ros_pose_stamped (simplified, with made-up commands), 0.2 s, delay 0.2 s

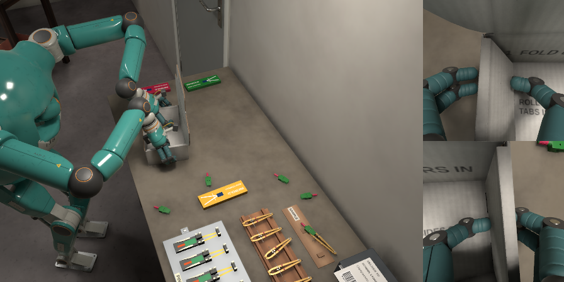R 576 -38 9, 40 -10 -91, 24 -95 22, 5, tips 0 -11 128, 12 12 130, -12 11 131. L 538 167 25, 57 27 -77, 28 -95 -12, 41, tips 0 31 131, 12 -28 131, -12 -28 130. Base. Camera 805 -866 986, -7 69 -72, 100 9 -1
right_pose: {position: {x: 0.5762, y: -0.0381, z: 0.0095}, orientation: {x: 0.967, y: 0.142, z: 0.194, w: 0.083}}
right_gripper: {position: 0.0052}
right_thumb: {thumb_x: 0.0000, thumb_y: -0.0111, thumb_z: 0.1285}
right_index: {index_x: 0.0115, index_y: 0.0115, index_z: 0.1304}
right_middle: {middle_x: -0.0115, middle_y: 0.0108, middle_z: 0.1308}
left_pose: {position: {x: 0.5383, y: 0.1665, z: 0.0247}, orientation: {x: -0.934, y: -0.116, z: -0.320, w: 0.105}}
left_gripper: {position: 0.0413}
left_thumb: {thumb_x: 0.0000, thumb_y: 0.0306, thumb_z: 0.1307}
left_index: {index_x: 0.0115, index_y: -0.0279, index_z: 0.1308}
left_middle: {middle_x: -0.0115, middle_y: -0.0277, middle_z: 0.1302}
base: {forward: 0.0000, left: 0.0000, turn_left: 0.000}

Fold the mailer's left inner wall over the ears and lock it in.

right_pose: {position: {x: 0.5761, y: -0.0383, z: 0.0073}, orientation: {x: 0.966, y: 0.144, z: 0.195, w: 0.089}}
right_gripper: {position: 0.0000}
right_thumb: {thumb_x: 0.0000, thumb_y: 0.0019, thumb_z: 0.1245}
right_index: {index_x: 0.0115, index_y: -0.0068, index_z: 0.1165}
right_middle: {middle_x: -0.0115, middle_y: -0.0072, middle_z: 0.1168}
left_pose: {position: {x: 0.5404, y: 0.1728, z: 0.0243}, orientation: {x: -0.931, y: -0.110, z: -0.325, w: 0.123}}
left_gripper: {position: 0.0332}
left_thumb: {thumb_x: 0.0000, thumb_y: 0.0288, thumb_z: 0.1304}
left_index: {index_x: 0.0115, index_y: -0.0196, index_z: 0.1307}
left_middle: {middle_x: -0.0115, middle_y: -0.0203, middle_z: 0.1302}
base: {forward: 0.0000, left: -0.0001, turn_left: 0.000}
